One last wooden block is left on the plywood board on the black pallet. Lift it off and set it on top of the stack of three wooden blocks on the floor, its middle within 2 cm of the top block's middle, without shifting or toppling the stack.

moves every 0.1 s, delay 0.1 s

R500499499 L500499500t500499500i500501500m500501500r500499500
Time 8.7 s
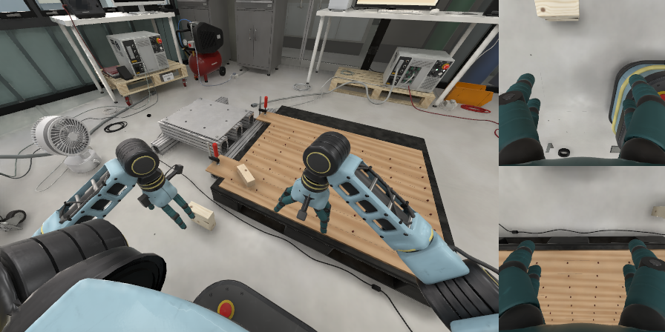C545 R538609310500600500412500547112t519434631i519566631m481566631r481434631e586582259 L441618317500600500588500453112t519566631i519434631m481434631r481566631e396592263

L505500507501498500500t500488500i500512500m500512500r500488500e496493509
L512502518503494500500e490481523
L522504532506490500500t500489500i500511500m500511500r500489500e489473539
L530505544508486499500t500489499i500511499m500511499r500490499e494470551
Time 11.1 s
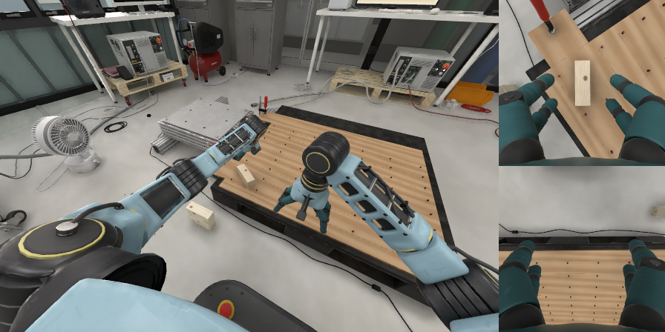C545 R537609310500600500412500547112t519434631i519566631m481566631r481434631e586582259 L496633403481589542589497546068t519542631i519458631m481458631r481542631e459586319

hold
hold
hold
R500502499 L500501499
R500507499e500508500 L500507499e500507501
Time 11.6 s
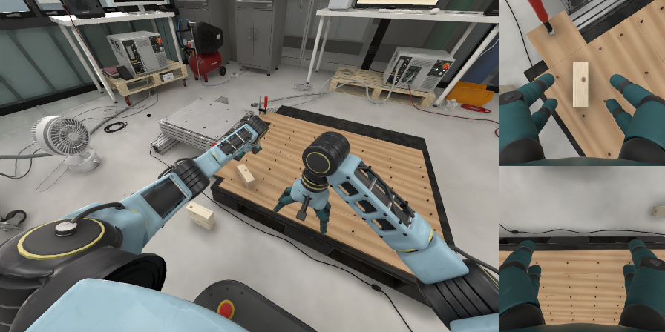C545 R537609310500600500412500547112t519434631i519566631m481566631r481434631e586582259 L496633404481588543588497547068t519542631i519458631m481458631r481542631e460585319

R500515499e500516500 L500515499e500515501
R501524499e500525500 L500524500e500523501
R501531499e501530499 L500530500e502528500
R500534499e501532498 L500533500e502530499
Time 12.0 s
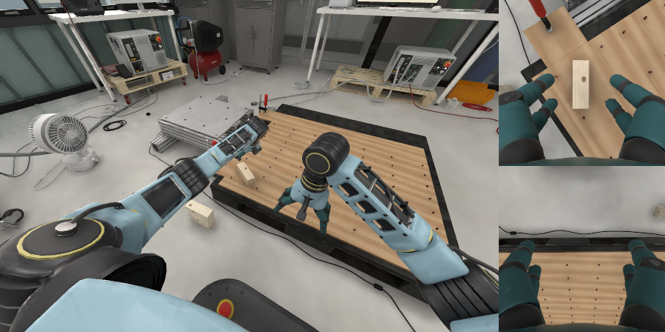C545 R537609310500600500412500547112t519434631i519566631m481566631r481434631e586581259 L496634404481588543588496547068t519542631i519458631m481458631r481542631e460584319

R500532500e500531499 L500531499e502530499
R500530500e500529499 L500530499e501529499
R500528500e500528500 L500527499e501528500
R500528499e500528500 L500527499e501528500
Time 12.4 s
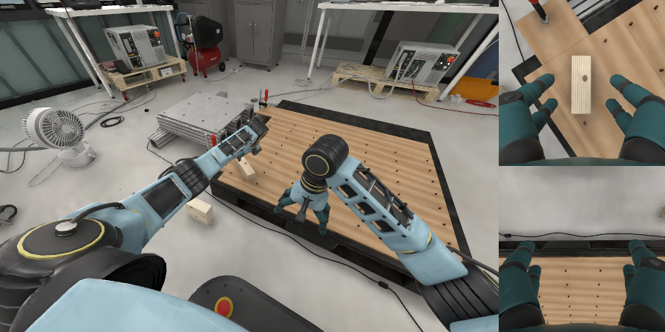C545 R537610310500600500412500547112t519434631i519566631m481566631r481434631e586582258 L496635404481588543588496547068t519542631i519458631m481458631r481542631e460584319

R500526499e500528500 L500526499e501528500
R500527499e500528500 L500526500e501528500
R500526500e500528500 L500525500e500528500
R500522500e500527502 L500521500e500527501
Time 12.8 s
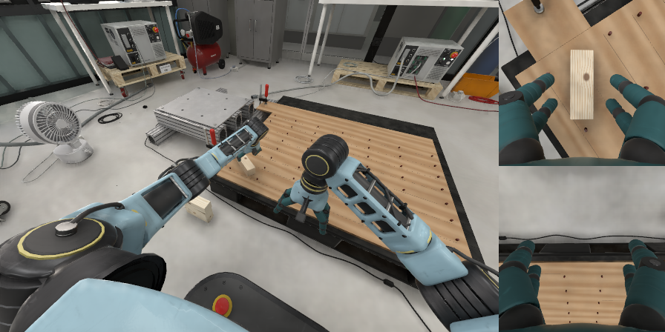C545 R537610310500600500412500547112t519434631i519566631m481566631r481434631e586582258 L496635404481588543588496547068t519542631i519458631m481458631r481542631e460584319

R501514500e500519501 L500514499
hold
hold
hold
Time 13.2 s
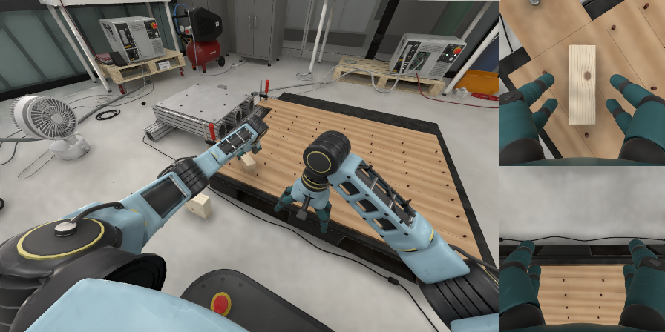C545 R538608310500600500412500547112t519434631i519566631m481566631r481434631e586582259 L496633404481588543588496547068t519542631i519458631m481458631r481542631e460585320

L500501499t500498500i500501500m500501500r500499500
L501509499t500497500i500504500m500504500r500496500
L503519498t500491500i500513499m500513499r500488499
L503527498t500496500i500505500m500505500r500495500
L502529498t500490499i500513498m500513498r500487498
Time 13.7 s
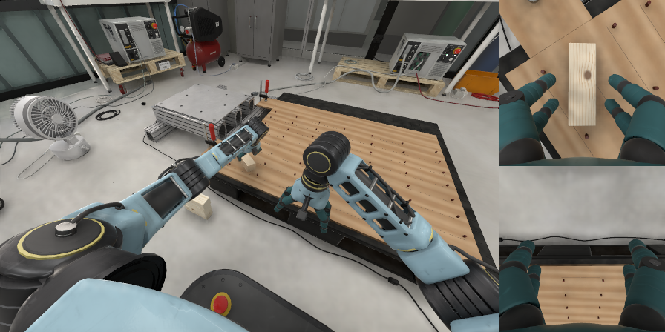C545 R538608310500600500412500547112t519434631i519566631m481566631r481434631e586582259 L497636404481588543588497547061t519539631i519462631m481462631r481538631e461585319

L501525498t500495500i500505500m500505500r500495500
L500519499t500495500i500505500m500505500r500495500
L500511499t500496501i500504501m500500501r500501501
Lt500496500i500499500m500499500
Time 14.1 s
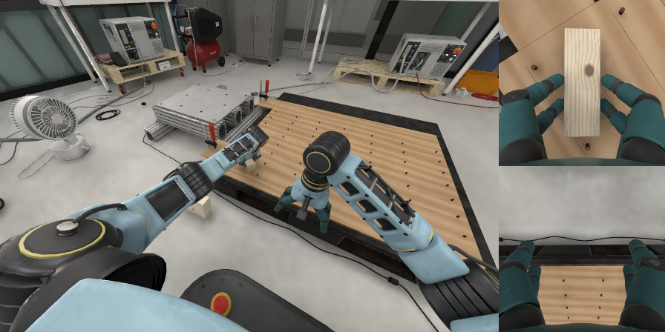C545 R538609310500600500412500547112t519434631i519566631m481566631r481434631e586582259 L497644403481588543588497547044t519531631i519471631m481470631r481530631e464587318

L500502499t500498499i500504499m500505499r500495499
Lt500492498i500514497m500515497r500485497
Lt500486496i500524493m500524493r500476493
Lt500484496i500525492m500525492r500475492
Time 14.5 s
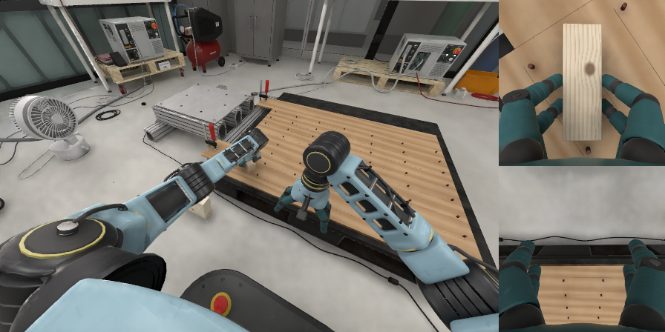C545 R538609310500600500412500547112t519434631i519566631m481566631r481434631e586582259 L497646403481588543588497547040t519529630i519472631m481472631r481529631e464587318

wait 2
L500489500
L499478499500499500500
L492465493500496500500
L484461485500493500500
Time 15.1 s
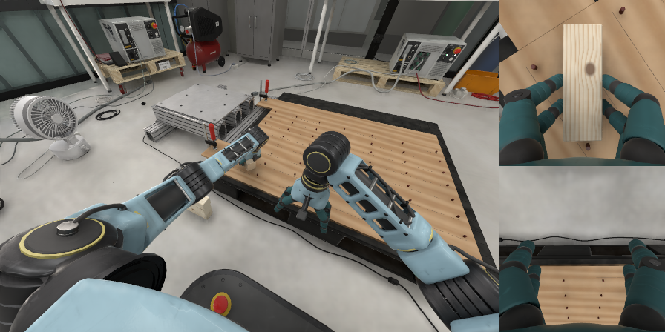C545 R538609310500600500412500547112t519434631i519566631m481566631r481434631e586582259 L497642403481588543588497547039t519528630i519473631m481473631r481528631e463587318

L471469474500489500500
L460481464500486500500e460526484
L452492457500484500500e463535474
L448498455500483501500e471540465
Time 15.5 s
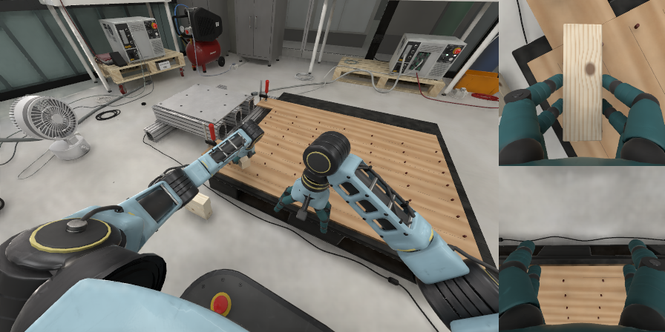C545 R538609310500600500412500547112t519434631i519566631m481566631r481434631e586582259 L488633394477588541582496557039t519528630i519473631m481473631r481528631e452591316

L446501454500482501500e478540460
L446502454499482501500e485538457
L446503453499482501500e491536454
L446503454499482502500e497533452
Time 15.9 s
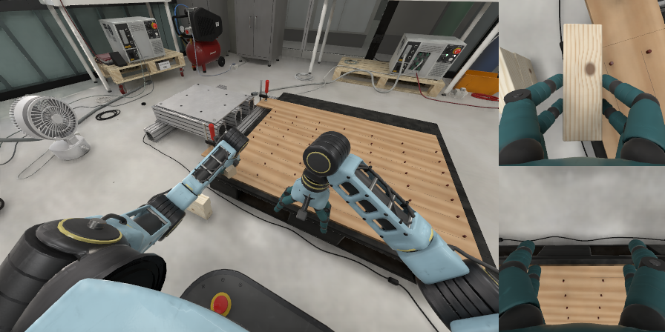C545 R538609310500600500412500547112t519434631i519566631m481566631r481434631e586582259 L472633380471589536570495571039t519528630i519473631m481473631r481528631e443604304

L447504454499482502500e503530450
L448505454499482502500e508526450
L452509458499483502500e508521453
L458514463499485502500
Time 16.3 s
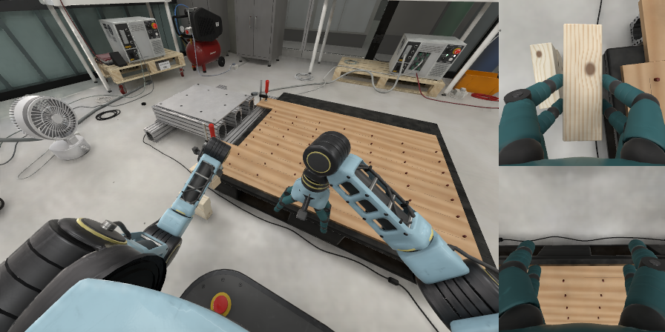C545 R538609310500600500412500547112t519434631i519566631m481566631r481434631e586582259 L455635365464589529556495583039t519528630i519473631m481473631r481528631e443615288

L468517472499489502500e492508470
L478518481e488504479
L488513489500496501500
hold
